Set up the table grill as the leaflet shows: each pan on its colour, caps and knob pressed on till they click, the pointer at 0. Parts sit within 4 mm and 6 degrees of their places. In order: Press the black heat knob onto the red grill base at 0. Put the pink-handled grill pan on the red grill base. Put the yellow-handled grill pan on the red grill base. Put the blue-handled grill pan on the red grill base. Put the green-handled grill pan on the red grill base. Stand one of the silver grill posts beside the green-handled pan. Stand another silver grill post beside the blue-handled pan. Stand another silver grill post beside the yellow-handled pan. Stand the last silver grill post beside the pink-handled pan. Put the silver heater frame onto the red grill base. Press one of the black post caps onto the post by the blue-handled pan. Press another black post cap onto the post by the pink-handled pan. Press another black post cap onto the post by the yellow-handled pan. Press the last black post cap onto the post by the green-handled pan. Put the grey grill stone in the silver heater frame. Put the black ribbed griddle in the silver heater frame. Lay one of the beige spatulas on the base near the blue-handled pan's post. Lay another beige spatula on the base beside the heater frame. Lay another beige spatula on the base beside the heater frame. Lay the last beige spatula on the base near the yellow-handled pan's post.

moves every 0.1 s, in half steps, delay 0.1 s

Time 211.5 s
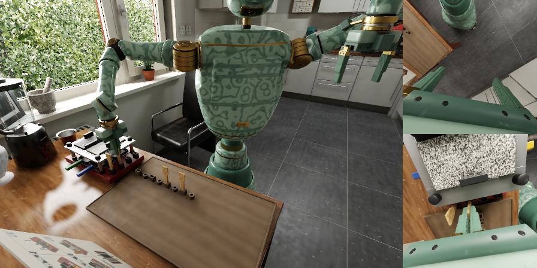C529 R410619425501600500549499587004e406523486 L609535395499600500599501510110e660489446

R500510500e499510497
R500510500
R500500500
hold
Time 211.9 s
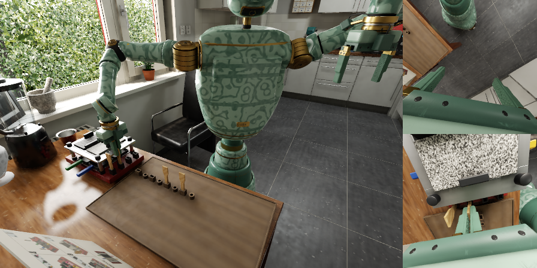C529 R410620425501600500549500587004e405525485 L609535396499600500599501510110e660489446

hold
hold
hold
hold
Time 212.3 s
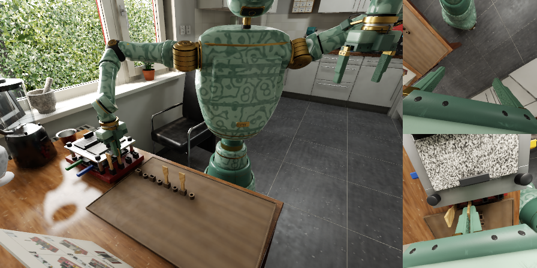C529 R410620425501600500549500587004e406525485 L609536395499600500599501510110e660489446

R499500502500500500514
hold
hold
hold
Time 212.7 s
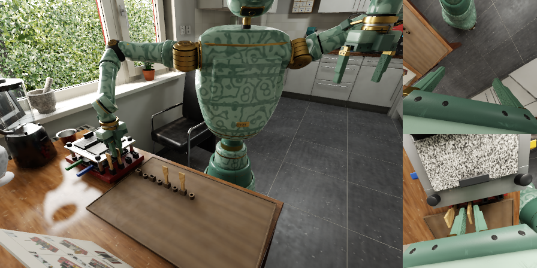C529 R409620425501600500549500587018e406524486 L609535395499600500599501510110e660489446

hold
hold
R502484501
R504468500
R513452497
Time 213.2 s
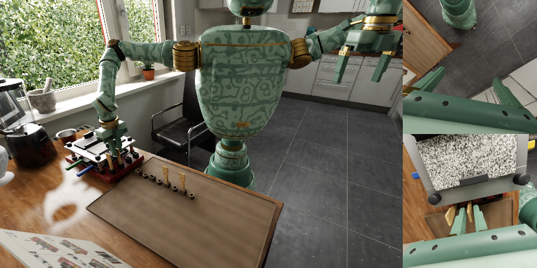C529 R410618425501600500549500587018e406524486 L609535395499600500599501510110e660489446

R522444491500500500506
R538452484
R553470476
R574488466e490510459
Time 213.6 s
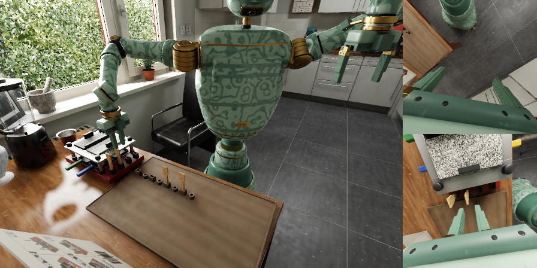C529 R416608423501600499549500587024e406521488 L609535395499600500599501510110e660489446

R593500460e487522437
R604506455
R611508452500500500500
R613510452
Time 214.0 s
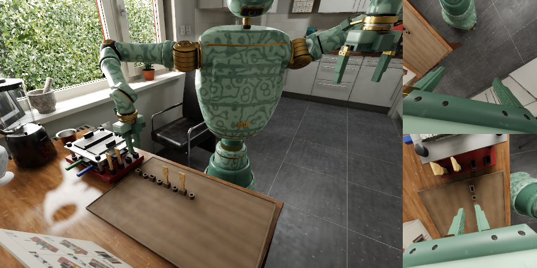C529 R435608414501600500549500587024e404524476 L609535395500600500599500510110e660489446

R610514453
R595520459500502500500
R580526467
R558524476
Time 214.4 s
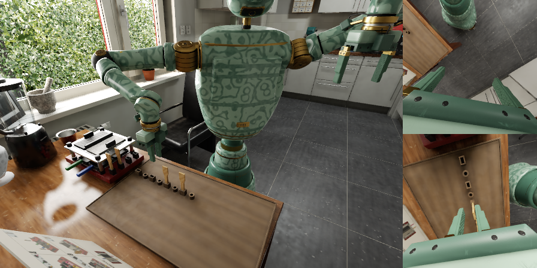C529 R457611405500600501549500587024e405531452 L609536395500600500599500510110e660489446

R535516484
R517508493
hold
hold
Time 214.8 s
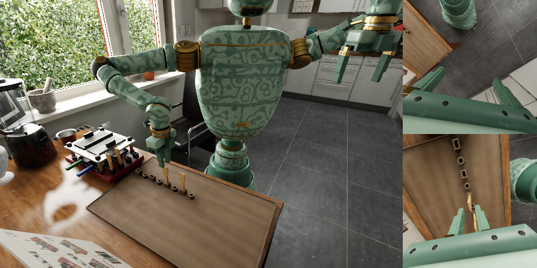C529 R464615402500600501549499587024e408535442 L609535395499600500599501510110e660489446

hold
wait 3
R499508502
R499520502
R499536502
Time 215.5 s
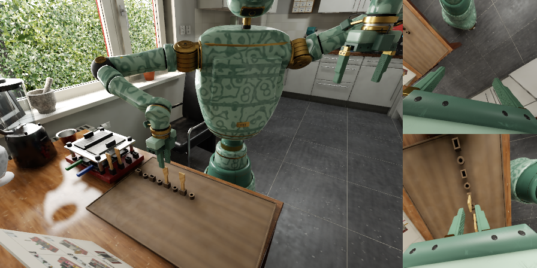C529 R464616402500600500549500587024e408535442 L609535395499600500599501510110e660489446

R500544500
R499538502
R499526502
R499512502
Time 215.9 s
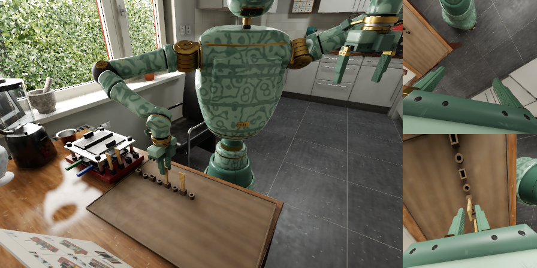C529 R464624402500600501549499587024e409538440 L609536395499600500599501510110e660489446

R500504500
hold
hold
R499498502500500500476
hold
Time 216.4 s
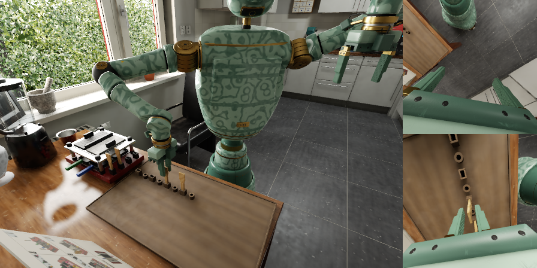C529 R464625402500600500549499587024e410539439 L609535395499600500599501510110e660489446

hold
hold
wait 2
R500484500
R500464500
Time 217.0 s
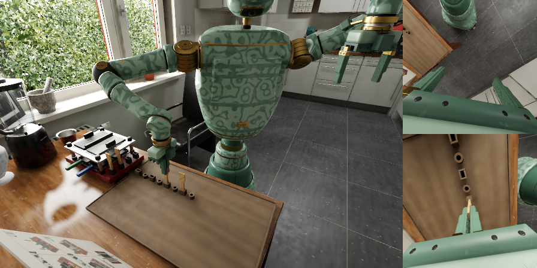C529 R463625402500600500549499587004e410539439 L609536395499600500599501510110e660489446

R499440502
R496426507
R484432514
R467452524
